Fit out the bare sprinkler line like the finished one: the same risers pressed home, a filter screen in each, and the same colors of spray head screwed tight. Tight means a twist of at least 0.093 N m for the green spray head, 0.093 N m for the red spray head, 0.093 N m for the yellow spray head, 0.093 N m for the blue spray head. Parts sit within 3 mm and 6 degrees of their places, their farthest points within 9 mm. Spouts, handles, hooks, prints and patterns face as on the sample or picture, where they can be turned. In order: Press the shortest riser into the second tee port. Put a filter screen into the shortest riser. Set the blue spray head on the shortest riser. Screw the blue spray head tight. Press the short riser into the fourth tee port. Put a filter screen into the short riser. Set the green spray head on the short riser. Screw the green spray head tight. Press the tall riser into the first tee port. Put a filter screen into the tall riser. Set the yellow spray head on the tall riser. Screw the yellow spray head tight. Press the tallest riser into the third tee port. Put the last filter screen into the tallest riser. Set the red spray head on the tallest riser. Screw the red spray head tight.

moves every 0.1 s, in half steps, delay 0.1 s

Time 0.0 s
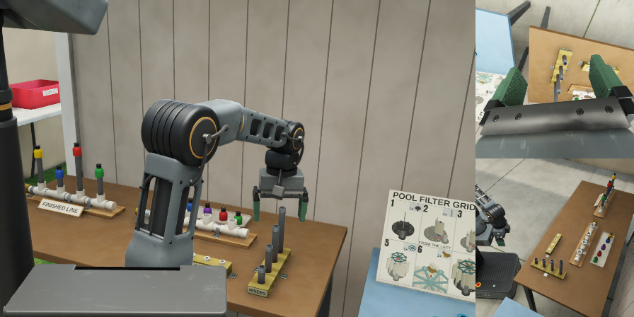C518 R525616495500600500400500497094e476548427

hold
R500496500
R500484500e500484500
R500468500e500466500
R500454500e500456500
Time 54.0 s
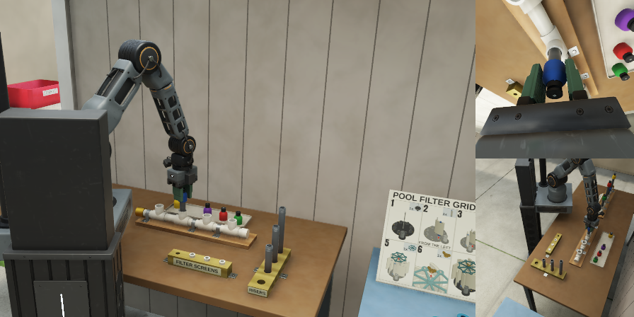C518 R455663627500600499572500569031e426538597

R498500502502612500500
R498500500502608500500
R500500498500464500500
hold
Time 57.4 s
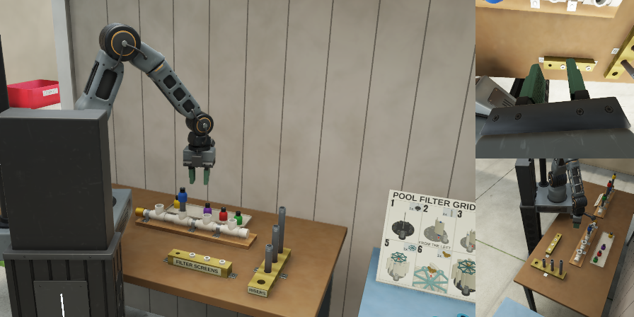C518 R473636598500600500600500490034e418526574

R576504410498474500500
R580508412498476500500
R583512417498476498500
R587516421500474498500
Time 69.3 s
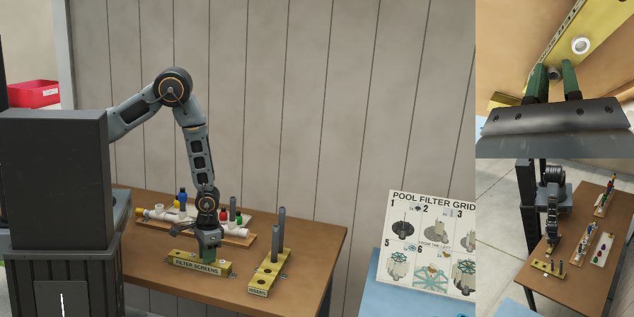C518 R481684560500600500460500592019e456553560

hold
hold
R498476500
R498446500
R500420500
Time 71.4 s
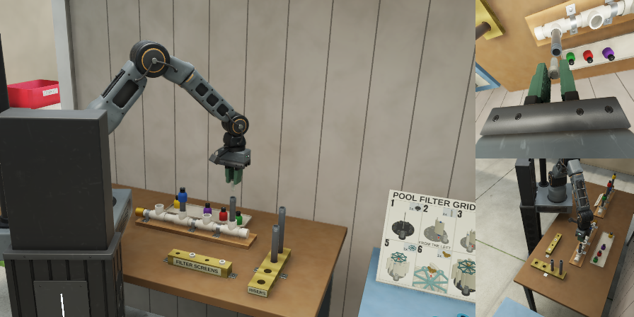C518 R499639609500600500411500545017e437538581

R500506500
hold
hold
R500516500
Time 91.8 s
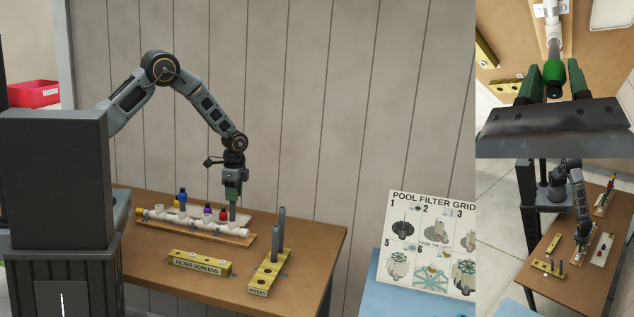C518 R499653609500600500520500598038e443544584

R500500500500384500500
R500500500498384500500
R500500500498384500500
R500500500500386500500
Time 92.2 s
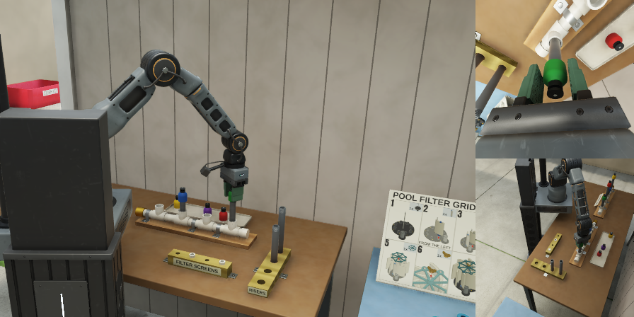C518 R499653609500600500440500580038e443544584

R500500500500386500500
R500498500500384500500
R500498502500384500500
R500500500500384500500
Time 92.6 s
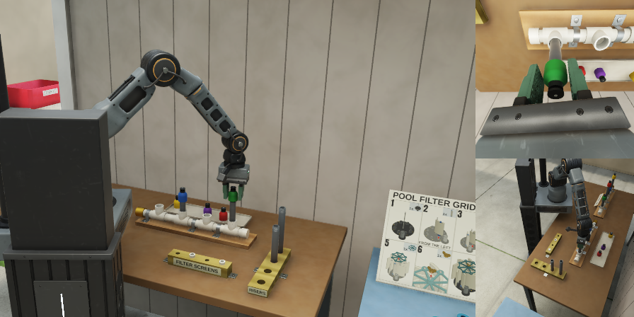C518 R499653609500600500400500509038e443544584

R500500500500392500500
R500500500500432500500
R500500500500474498500
hold
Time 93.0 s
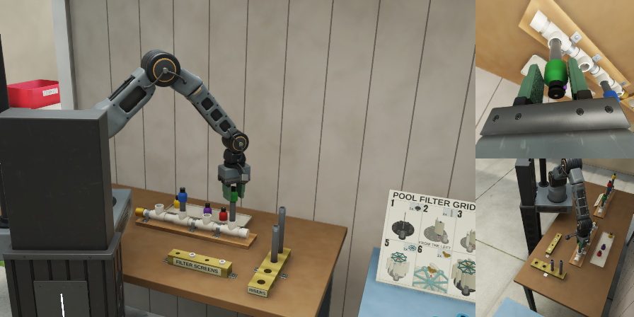C518 R499653609499600500413500450038e443544584

R500500500500500500489
hold
R500500500
hold
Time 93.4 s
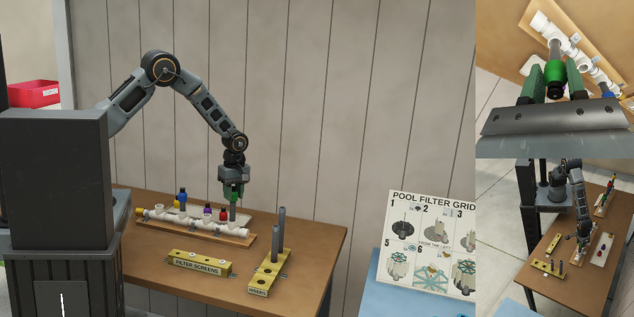C518 R499653609499600500414500450031e443544584

R502500500500508500500
R502500500500546500500
R502500500500590500500
R502500502500612500500
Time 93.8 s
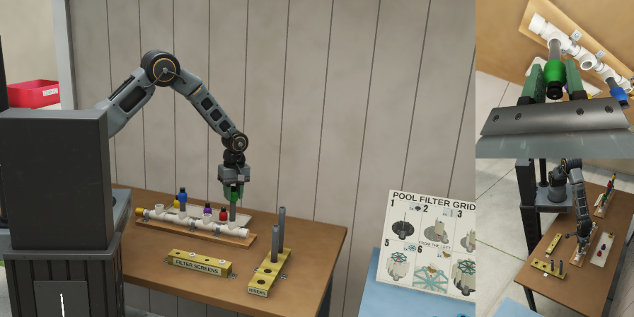C518 R499653609499600500405499469031e443544584

R502500502500616500500
R502500502500616500500
R502500502500618500500
R502500500502618498500
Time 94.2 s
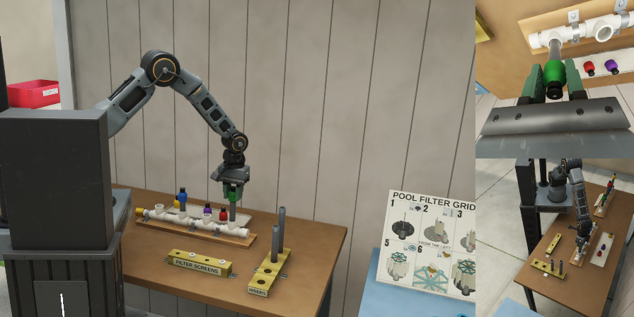C518 R499653609500600500413500549031e443544584

R502500500502616498500
R502500500500616500500
R502500500500618500500
R502500500502618500500
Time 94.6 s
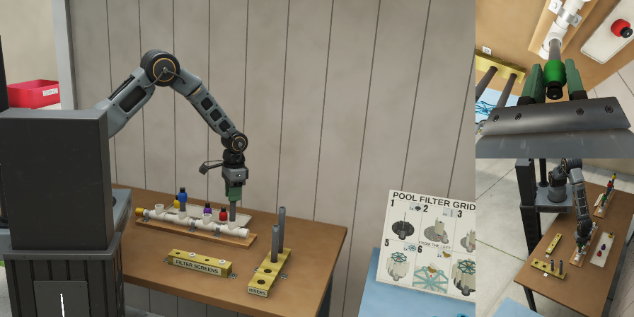C518 R499653609500600500478500598031e443544584

R502500500502616500500
R502500500500616500500
R502500500500616500500
R502500500502616498500
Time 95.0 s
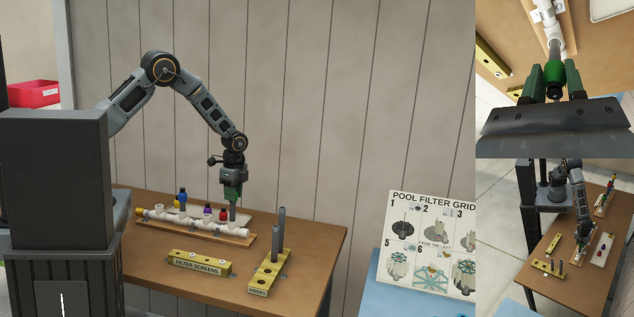C518 R499653609500600499558501581031e443544584

R502500500502616498500
R502500500500616498500
R502500500500616498500
R502500500502616498500
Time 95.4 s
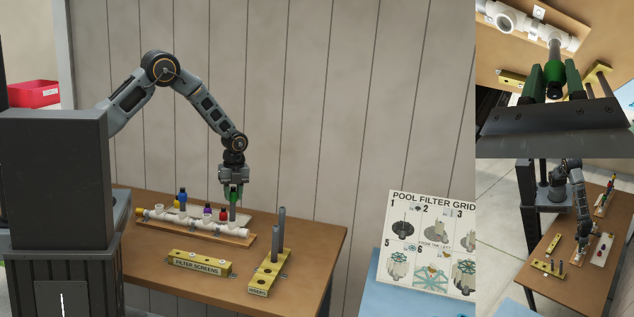C518 R499653609500600499599500511031e443544584

R502500500502614498500
R502500500500614498500
R502500500500608500510
R502500500500570500507
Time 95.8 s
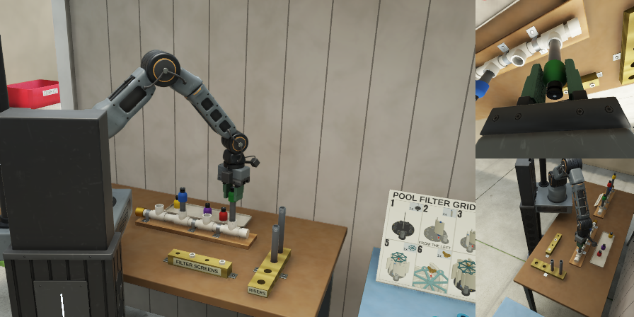C518 R499653609499600500575500434031e444544584

hold
R502500500500504498500
hold
hold
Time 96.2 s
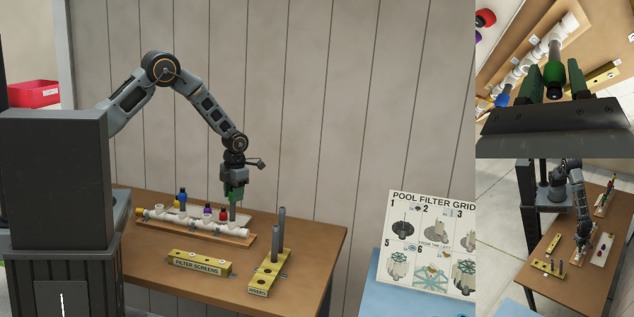C518 R499653609500600500559500419038e444544584

hold
hold
R498500500500452500500
R498500500500406500500
R500500500498386500500
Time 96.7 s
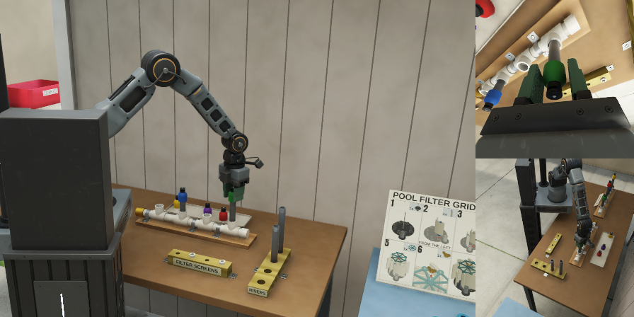C518 R499653609500600500576500435038e443544584

R500500500498386500500
R500500500500384500500
R500498500500384500500
R500500500500386500500
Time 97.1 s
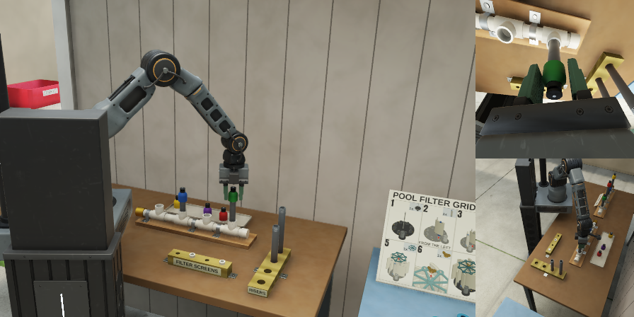C518 R499653609500600500599500512038e443544584

R500500500500386500500
R500500500500384500500
R500500500498384500500
R500500500498384500500
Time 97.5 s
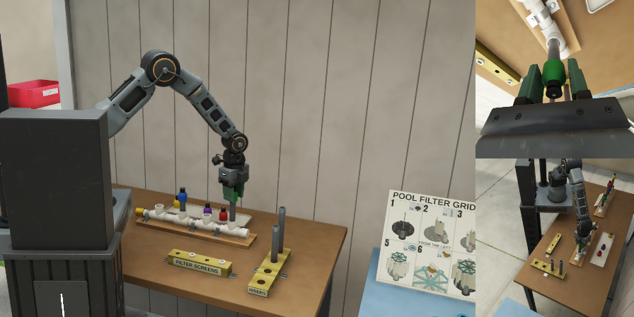C518 R499653609500600500558500582038e443544584

R500500500500384500500
R500500500500386500500
R500500500500386500500
R500500500500384500500
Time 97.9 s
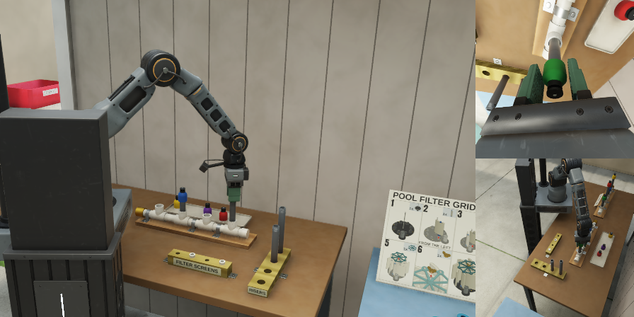C518 R499653609500600500478500598038e443544584

R500500500500384500500
R500500500498384500500
R500500500498384500500
R500500500500384500500
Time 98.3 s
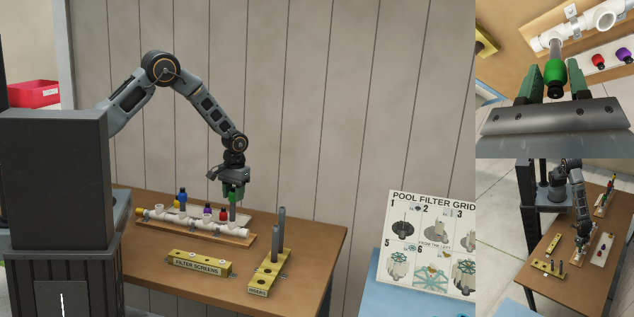C518 R499653609500600500413500549038e444544584

R500500500500386500500
R500500500500386500500
R500500500500384500500
R500498500500384500500
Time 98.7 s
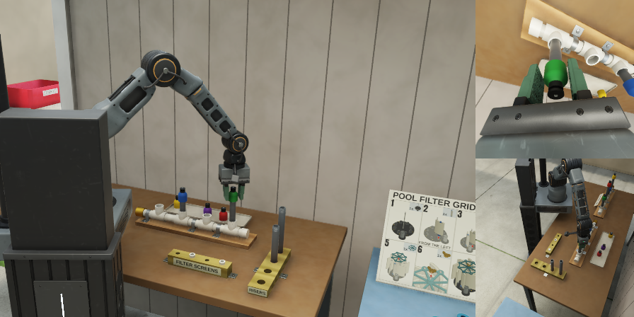C518 R499653609499600500405499469038e444544584

R500498500500384498500
R500500500500384498500
R498500500500392500500
R500500500500432500500
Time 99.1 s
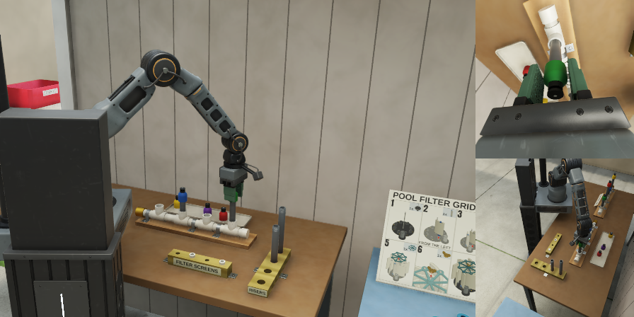C518 R499653609500600500460500408038e443544584

R500500500500474500500
hold
R500500500500500500489
hold
hold
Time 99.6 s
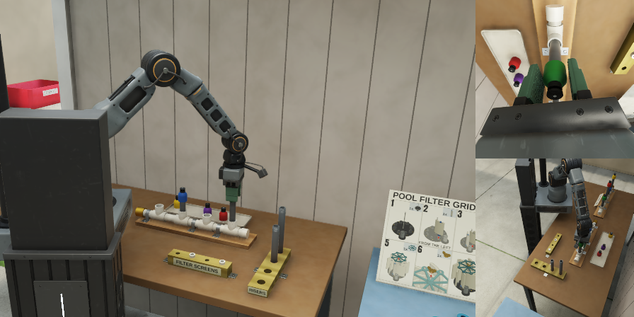C518 R499653609500600500480500402038e444544584

hold
hold
hold
R500500500500508500500
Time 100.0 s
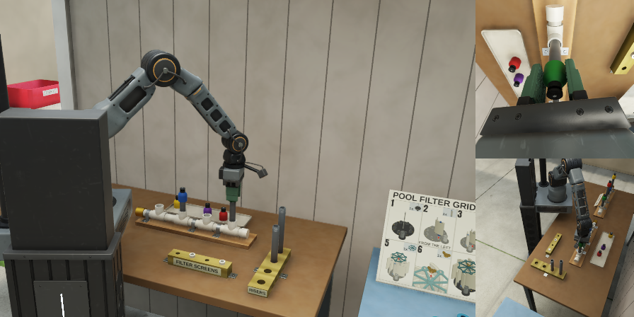C518 R499653609500600500479500402031e444544584

R500500500500546500500
R500500500500588500500
R500500500500610500500
R500500502500614500500
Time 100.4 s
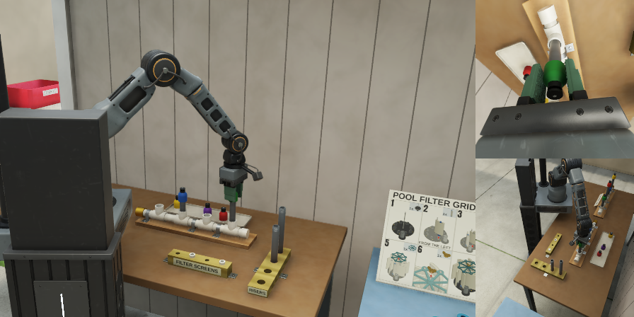C518 R499653609500600500441500419031e443544584

R500500502500614500500
R500500502500614500500
R502500502502616500500
R502500502502616500500
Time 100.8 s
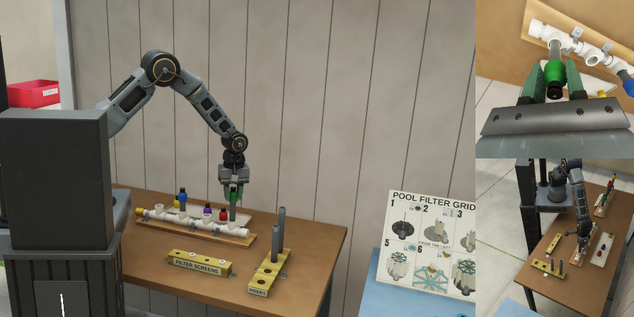C518 R499653609500600500401500489031e443544584

R502500502502614500500
R502500502502614500500
R502500502502614500500
R504500502502616500500
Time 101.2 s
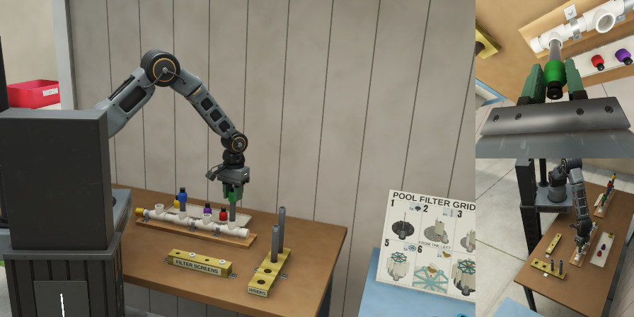C518 R499653609500600500425500566031e443544584

R504500502502616500500
R504500502502614500500
R504500502502614498500
R504500500502614498500
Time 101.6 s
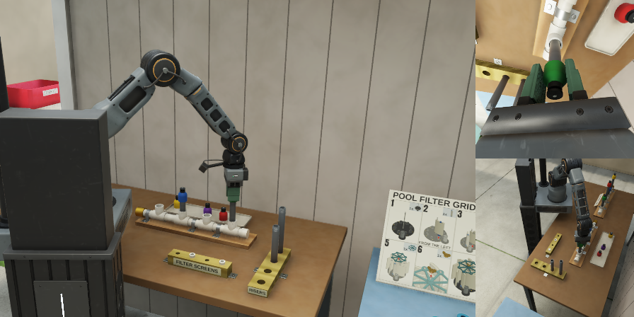C518 R499653609500600500498500600031e443544584

R504500500502616498500
R504500500502616500500
R504500500502614500500
R504500500502608498500
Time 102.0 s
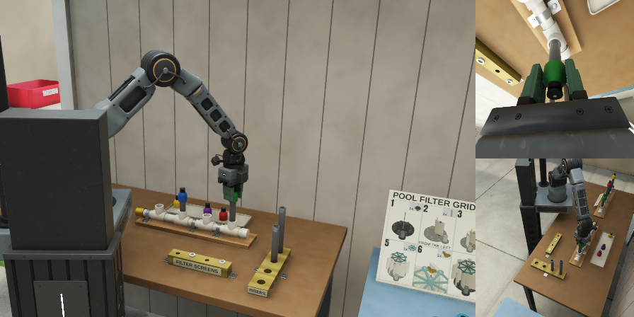C518 R499654609499600500572501569031e443544584

R502500500500570498500
R502500500500528498500
hold
hold
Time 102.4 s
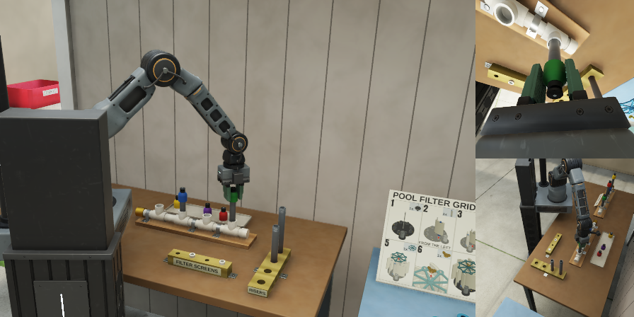C518 R499654609500600500594500535031e443544584

R502500500500502500511
hold
hold
hold
hold
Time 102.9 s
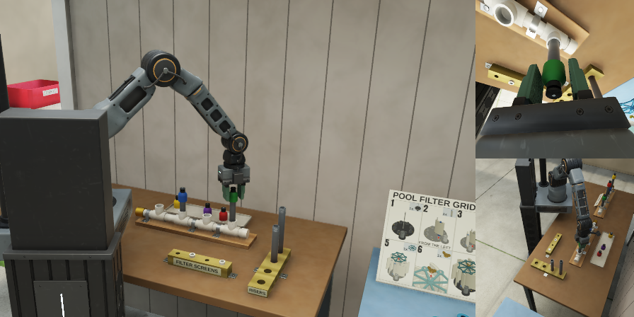C518 R499654609500600500594500535042e444544584

hold
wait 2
R500474500500498500500
R500448500500494500500
R502424496500490500500
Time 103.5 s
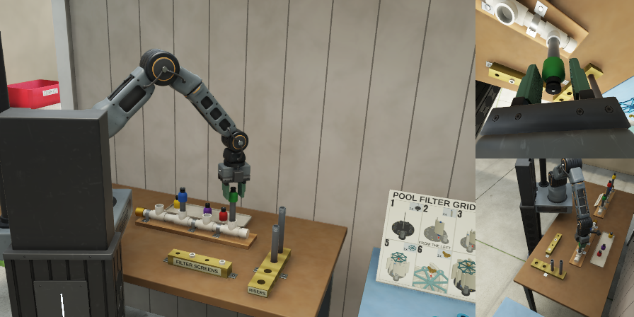C518 R499650609500600500594500535042e443543584

R509418489500488500492
R527438464500480500500
R545466438500472500500
R557494420500466502500
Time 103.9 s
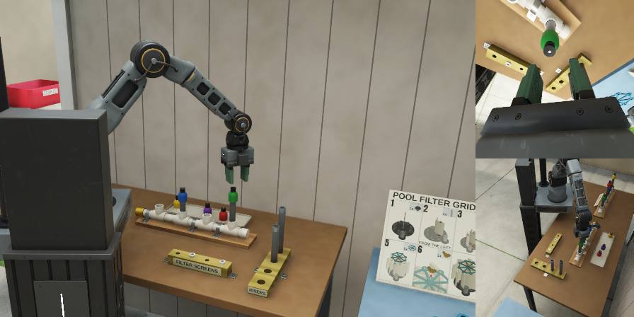C518 R503636604500600500589500546042e437537580

R559508419500464500500
R559514419498462500500
R559512417498462500500
R561514417500464500500
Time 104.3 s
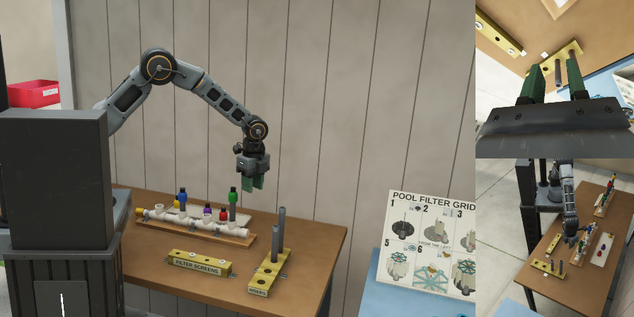C518 R515637587500600500573500568034e444541573

R559514419500464498500
R557520422498464498500
R552526430498466500500
R536540449500478500500
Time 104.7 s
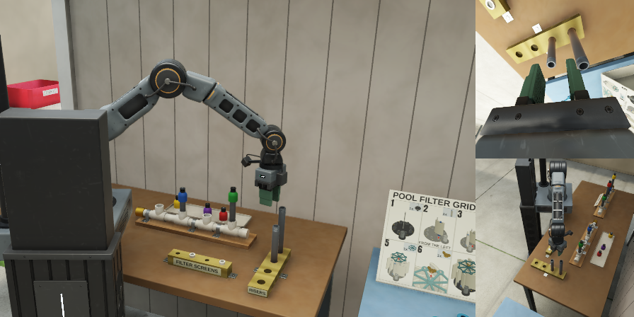C518 R527641570500600500553500585034e452548566

R523548470
R509544487498498498500
R502532496
R500516500
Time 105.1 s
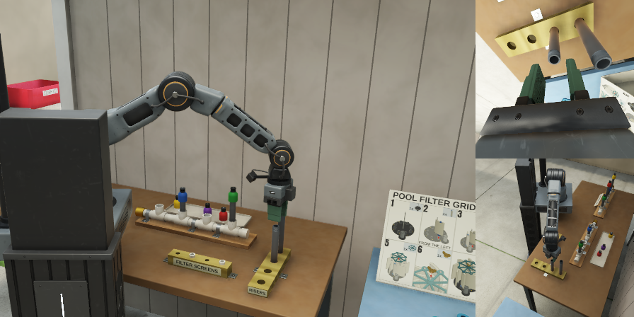C518 R532650564500600500547500588034e458556563

R500504500500500500500
R500500500
hold
R498502500
R500514500
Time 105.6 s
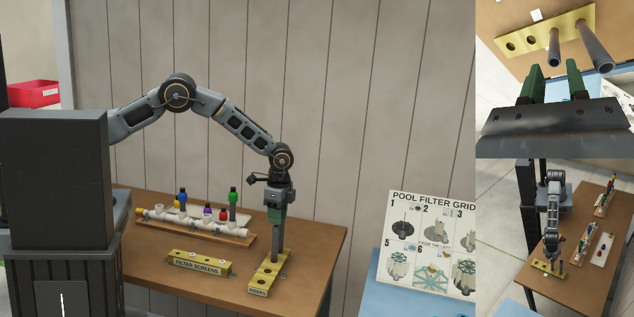C518 R532651564500600500547500588034e459557563

R500530500
R500540500
R500538500
R498532500
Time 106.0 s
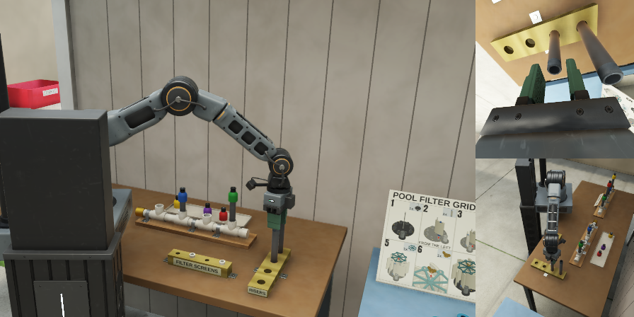C518 R532656564500600500547500588034e460560563

R500526500
R498516500
hold
hold
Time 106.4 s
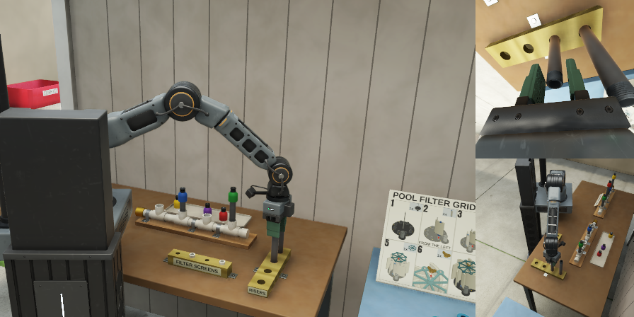C518 R532662564500600500547500588034e462563563

R500498500500500500466
hold
hold
R500500500
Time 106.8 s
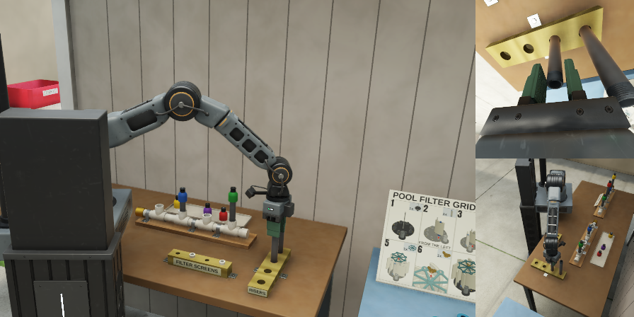C518 R532662564500600500547500588025e462563563

hold
hold
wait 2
R500474500
R500446500
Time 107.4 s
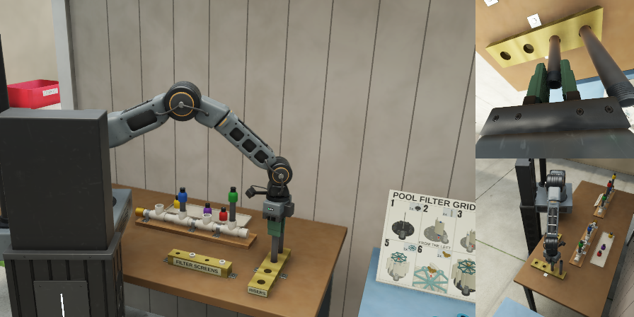C518 R532662564500600500547500588020e462563563

R498420500
R492412503500498500500
R469420513500490500500
R442438525500480500500
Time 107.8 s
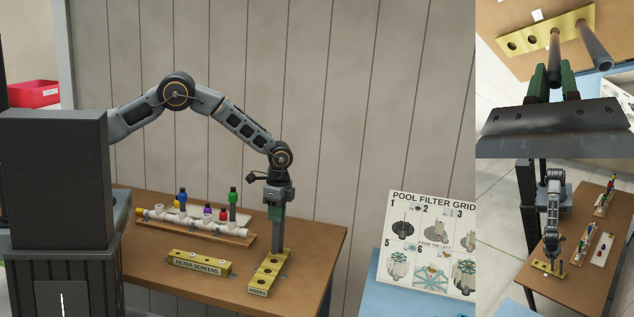C518 R531647564501600500547500589020e457555563

R419462533500472500500
R406482538500466502500
R402494540500462502500
R400494540500462502500
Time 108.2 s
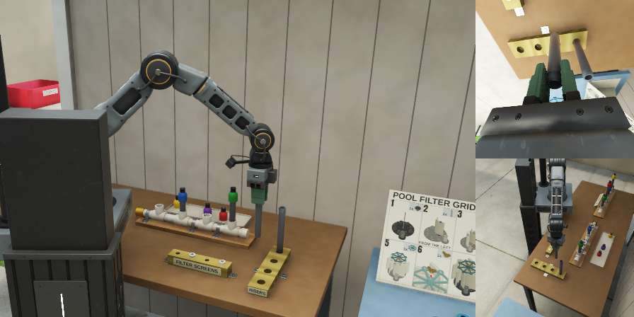C518 R516638570501600500529500596020e445541565

R400494540500462502500
R402494542500462500500
R406496546502462500500
R407494550502462502500
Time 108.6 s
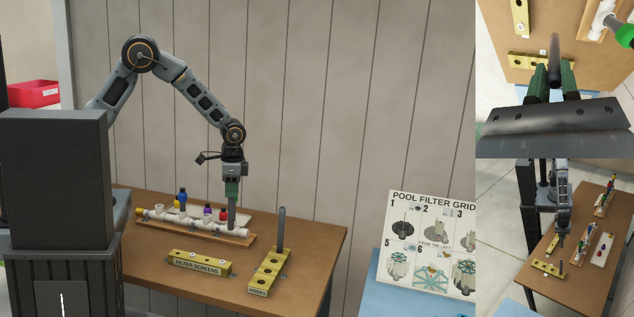C518 R495637579501600500502500600020e432531568

R409494555500462502500
R411494557500462500500
R415494561500462500500
R418494565500462502500
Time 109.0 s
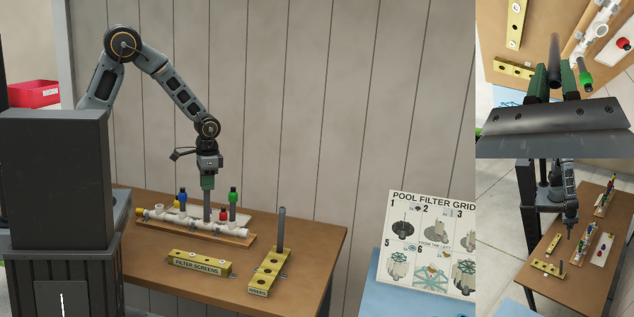C518 R476636590501600500474500597020e419526570

R422494570500462502500
R424494572500462502500
R428494574502462500500
R431494579502462500500
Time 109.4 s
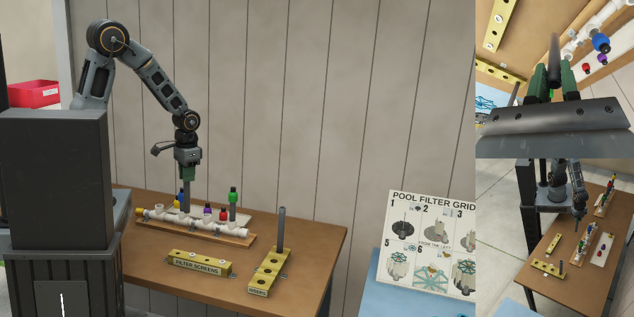C518 R459635604500600499449501586020e409523572

R433494581502462502500
R433494583500462502500
R435494583500464500500
R437496579500466500500
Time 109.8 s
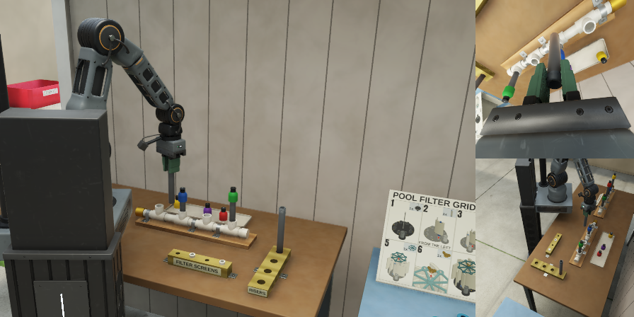C518 R444633620500600500427500569020e405523576

R448508566502472502500
R460522549502480502500
R480528528502488500500
R491526511500496500500
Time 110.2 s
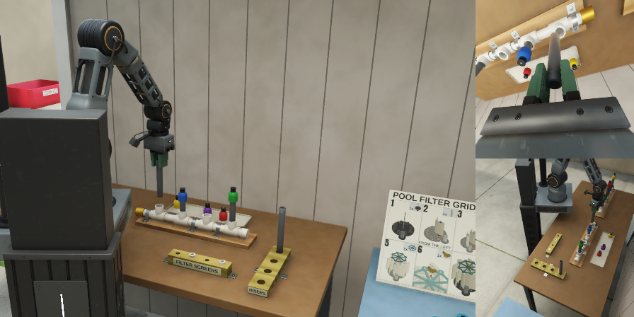C518 R433635634500600500415500552020e404524582

R498518502
hold
hold
hold
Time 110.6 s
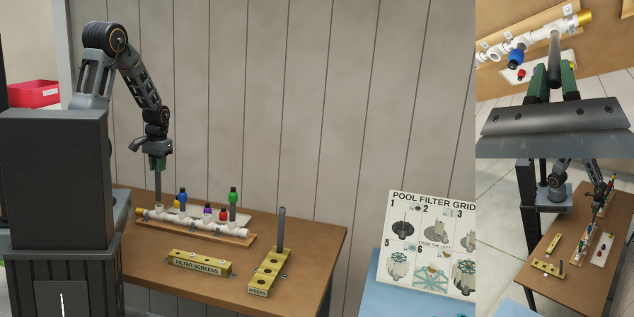C518 R432639635500600500414500551020e405525585

R502514502
R504530504
R504536504
R502530500
